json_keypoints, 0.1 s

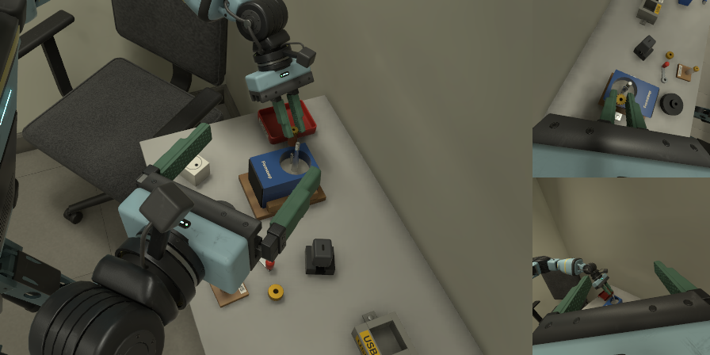R 438 -103 496, 57 82 -7, 82 -56 12, 110. L 537 241 145, 28 -52 -80, -88 -48 0, 17. Base. Camera 417 -403 884, 7 58 -81, 100 -6 4
{"right": {"points": [370.3, -201.3, 504.3, 384.8, -66.5, 488.6, 491.7, -138.9, 503.9]}, "left": {"points": [503.2, 303.6, 241.6, 521.2, 231.9, 145.3, 553.3, 249.3, 145.3]}, "base": [0.0, 0.0, 0.000]}

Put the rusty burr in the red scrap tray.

{"right": {"points": [370.0, -201.0, 504.3, 384.6, -66.2, 488.6, 491.4, -138.6, 503.9]}, "left": {"points": [495.3, 331.0, 231.6, 531.9, 268.6, 135.3, 547.7, 281.1, 135.3]}, "base": [-0.1, 0.1, 0.000]}
